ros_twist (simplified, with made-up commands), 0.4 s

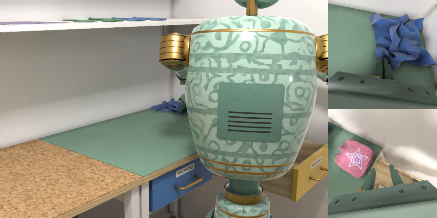R 516 -133 976, 50 9 -86, 17 -99 0, 38. L 716 301 817, 40 53 -75, 80 -60 0, 2. Base. Camera -1226 52 1312, 96 17 -24, 17 -98 0

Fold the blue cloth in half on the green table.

right_twist: {linear: {x: 0.000, y: 0.000, z: 0.000}, angular: {x: 0.00, y: 0.00, z: 0.00}}
right_gripper: {position: 0.038}
left_twist: {linear: {x: -0.009, y: 0.004, z: 0.005}, angular: {x: -0.03, y: 0.01, z: 0.00}}
left_gripper: {position: 0.004}
cmd_vel: {linear: {x: 0.000, y: 0.000}, angular: {z: 0.000}}
